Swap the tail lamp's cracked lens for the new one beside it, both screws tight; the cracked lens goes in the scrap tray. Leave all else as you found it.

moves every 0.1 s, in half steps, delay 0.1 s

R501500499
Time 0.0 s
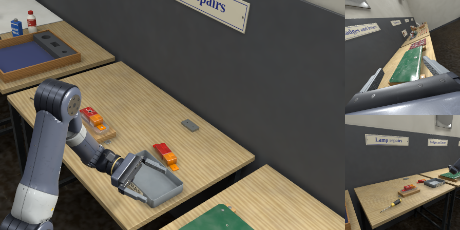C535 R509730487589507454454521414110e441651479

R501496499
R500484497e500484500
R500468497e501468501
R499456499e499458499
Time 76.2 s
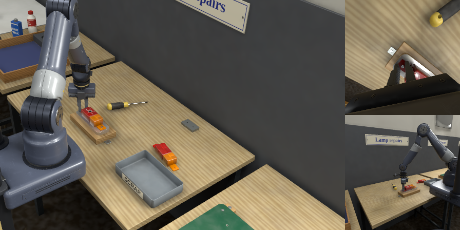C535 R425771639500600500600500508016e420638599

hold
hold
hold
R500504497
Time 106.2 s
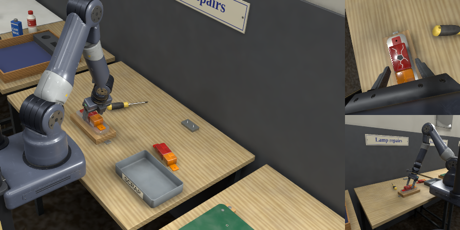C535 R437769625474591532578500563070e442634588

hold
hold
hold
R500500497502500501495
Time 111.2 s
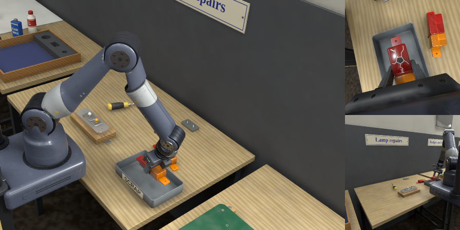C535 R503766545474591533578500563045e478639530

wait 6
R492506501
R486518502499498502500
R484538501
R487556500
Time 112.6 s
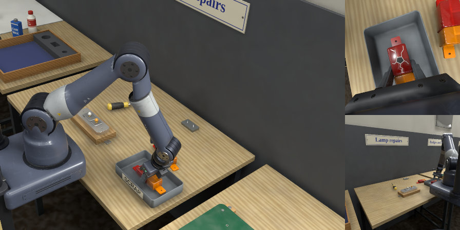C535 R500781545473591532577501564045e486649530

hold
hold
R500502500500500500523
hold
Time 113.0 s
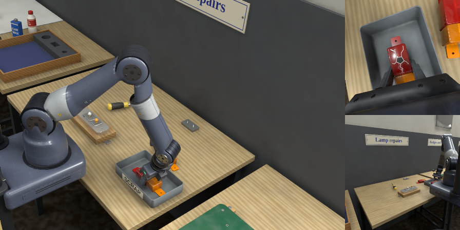C535 R500781545473591532577501564048e486649530

hold
hold
hold
hold
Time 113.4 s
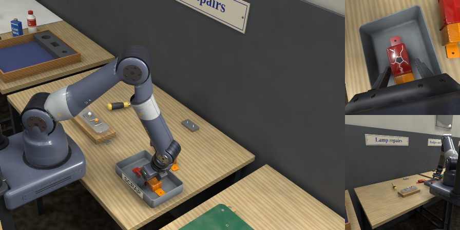C535 R500782545473591532577501564068e486649530

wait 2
R497486500
R499468502
R500444503
R506428512500502500500
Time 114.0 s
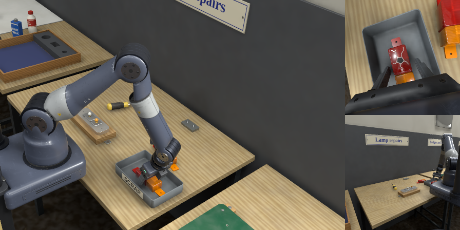C535 R500775546473591532577501564068e482644530

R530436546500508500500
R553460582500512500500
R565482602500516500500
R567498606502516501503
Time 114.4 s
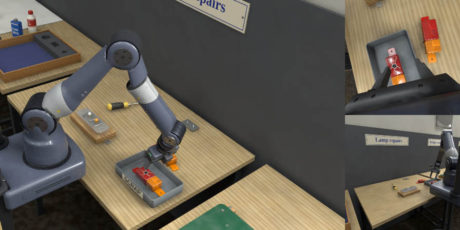C535 R509765558475591533581501558068e479641539

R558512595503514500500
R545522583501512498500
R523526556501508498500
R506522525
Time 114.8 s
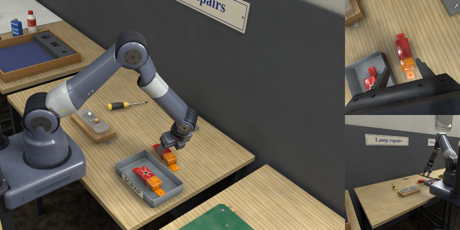C535 R520768577479591536586501550071e484647549

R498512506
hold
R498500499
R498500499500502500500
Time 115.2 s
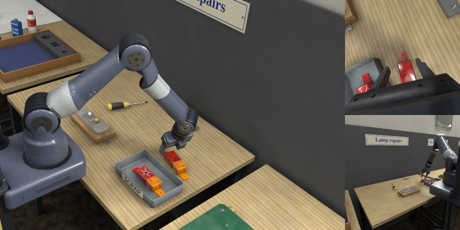C535 R520771579479591536587500550071e484649549

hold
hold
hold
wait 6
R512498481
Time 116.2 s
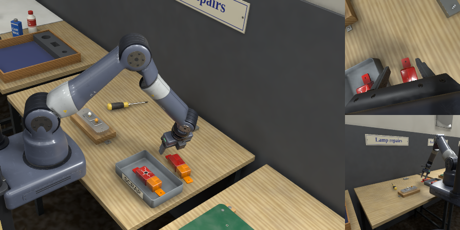C535 R520771579479591536587500549071e484649549

R527496462500498500500
R543494438
R554494421
R543498435501498498500
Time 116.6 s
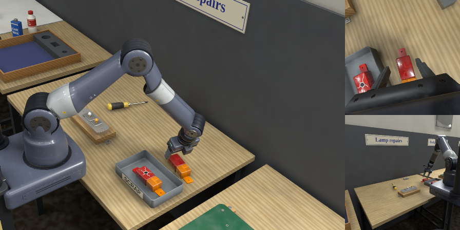C535 R529770567479591536587500550071e488652541

R523502464
R508502486500500500500
hold
hold
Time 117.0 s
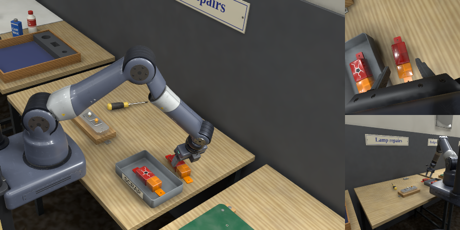C535 R532771562479591537587500550071e489654539

hold
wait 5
R497506500
R496514505
R491526511
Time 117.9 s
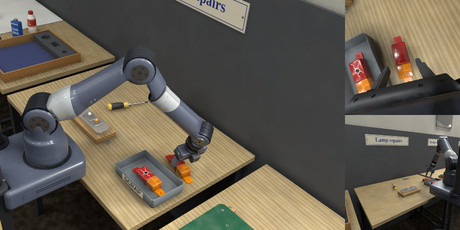C535 R532772562479591537587500550071e490655539

R489536514498502499500
R488540516
R491534515
R493522509
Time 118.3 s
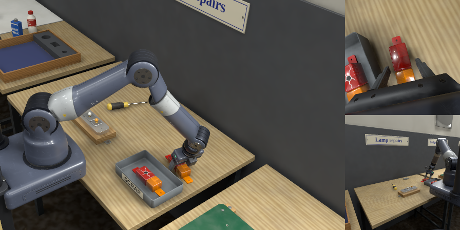C535 R530780566479591536587500549071e492659541

R496514505
hold
R497500500
R497498500501500498495
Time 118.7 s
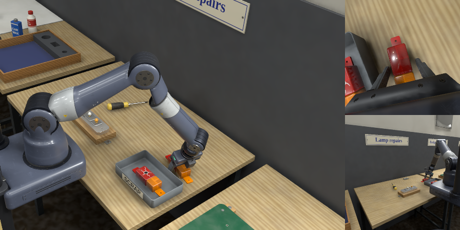C535 R530782567479591536587500549071e493660542

hold
R498500499500500500495
hold
R498498499500500500495
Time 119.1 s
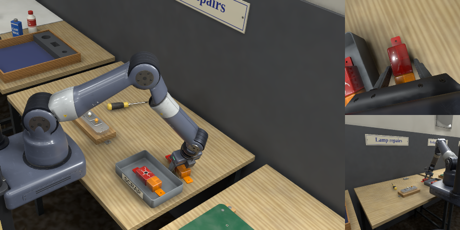C535 R530783567480591537587500549062e493660542

hold
R498498499500500500495
hold
R500500500500500500495
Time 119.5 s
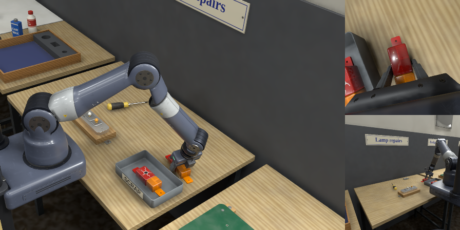C535 R530782567480591537587500549052e493660542

hold
R497498500500500500495
hold
R498498499500500500495
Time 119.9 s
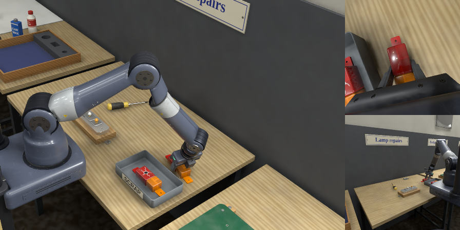C535 R530782567479591537587500549045e493660542

hold
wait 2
R498486499
R496470502
R479444511
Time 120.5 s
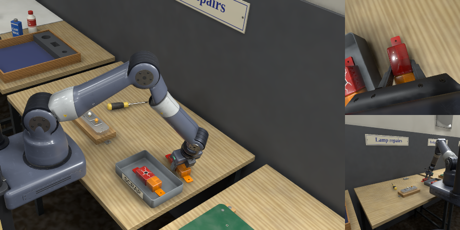C535 R530780567480591537587500549045e492658542

R458426525500498500500
R432430541500496500500
R411448552500494500500
R399464561500494500500
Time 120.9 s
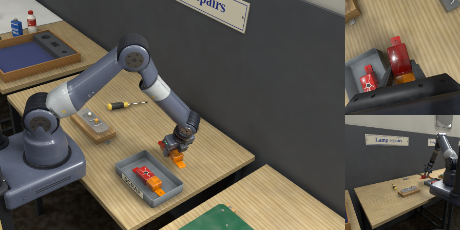C535 R516766575479591536586500551045e480643547

R398478563502496501500
R395486563502496501500
R397488561502494501500
R395490563500494500500
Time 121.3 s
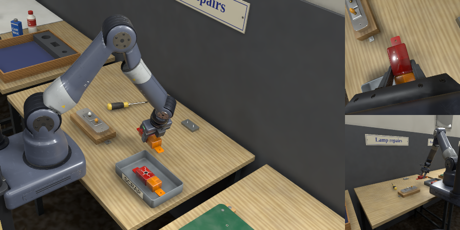C535 R494762589478591535584500555045e469634556

R395490563500494500500
R395490563502494501500
R397492561502494501500
R395492563502494501500
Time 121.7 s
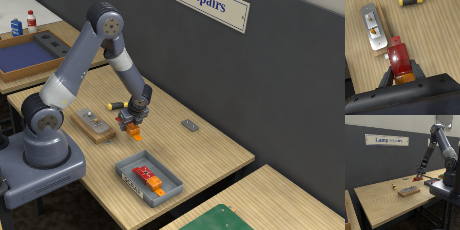C535 R471761603476591534581499558045e457629565

R398490563502494501500
R395490563
R395492563502496501500
R403494559502494501500
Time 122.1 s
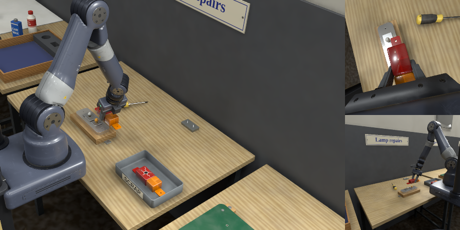C535 R448759617475591533579499561045e444627575

R417500552
R446510534502498501500
R477516513
R495510504
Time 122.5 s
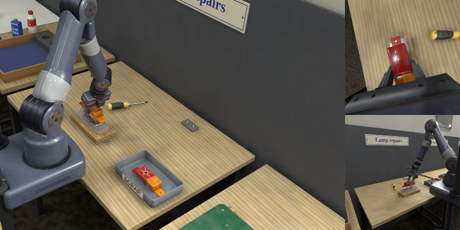C535 R436761625474591533578499563045e437628581

hold
hold
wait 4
R502498497
hold
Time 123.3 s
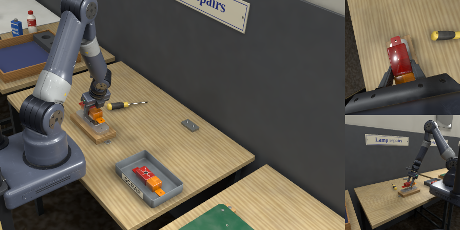C535 R436762625474591533578499563045e438628582

hold
hold
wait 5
R500506500499498502500
R500514500
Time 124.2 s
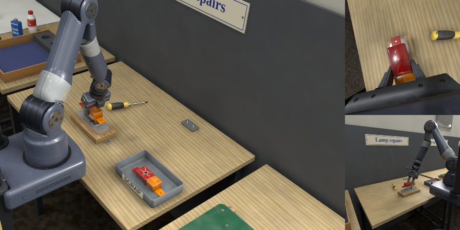C535 R436762625473591533577500563045e438629582

R501526498
R500536497
R500532497
R501524498
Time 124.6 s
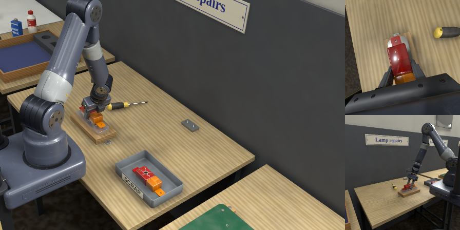C535 R436769625473591532577500564045e441634588

R501514498
R500506497
R500502497
hold
